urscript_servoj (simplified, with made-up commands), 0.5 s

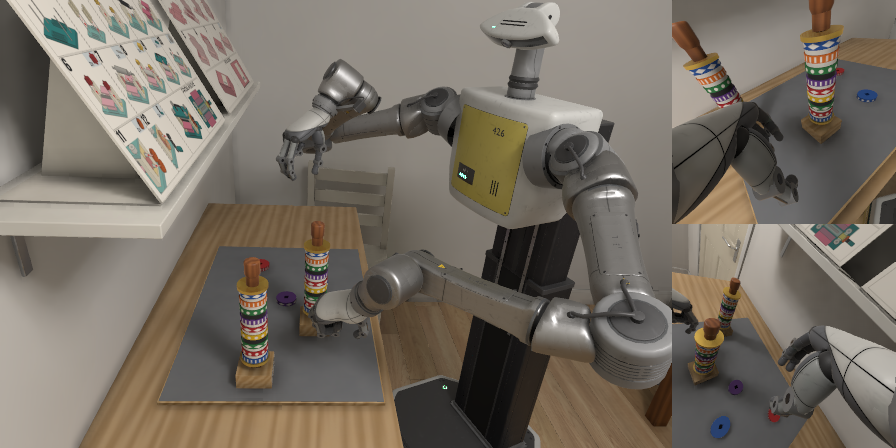R joints 53 50 -28 144 59 -112 70, 522 -166 1200, 0 1 -100, 99 17 0, 49, tips 13 18 134, 25 84 135, 7 83 136, -10 43 71. L joints 41 60 -56 122 64 -49 36, 550 141 963, -24 -25 -94, -79 61 4, 38, tips 13 -13 128, 16 -89 130, 7 -47 80, -11 -44 71. Torso joints 815. Base. Camera 882 816 1569, -38 -82 -44, -92 40 5
right: servoj([0.9276, 0.8683, -0.4973, 2.5220, 1.0224, -1.9574, 1.2178])
right: rq_move(133)
right: set_thumb([0.013, 0.018, 0.134])
right: set_index([0.025, 0.084, 0.135])
right: set_middle([0.007, 0.083, 0.136])
right: set_ring([-0.010, 0.043, 0.071])
left: servoj([0.7193, 1.0459, -0.9817, 2.1305, 1.1129, -0.8577, 0.6310])
left: rq_move(160)
left: set_thumb([0.013, -0.013, 0.128])
left: set_index([0.016, -0.089, 0.130])
left: set_middle([0.007, -0.047, 0.080])
left: set_ring([-0.011, -0.044, 0.071])
set_torso([0.815])
set_base([0.000, 0.000, 0.0000])

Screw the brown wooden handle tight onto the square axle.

right: servoj([0.9322, 0.8593, -0.5032, 2.5196, 1.0177, -1.9705, 1.2188])
right: rq_move(134)
right: set_thumb([0.014, 0.018, 0.134])
left: servoj([0.7184, 1.0456, -0.9822, 2.1301, 1.1120, -0.8572, 0.6305])
left: set_thumb([0.013, -0.013, 0.129])
set_base([0.000, 0.000, 0.0003])
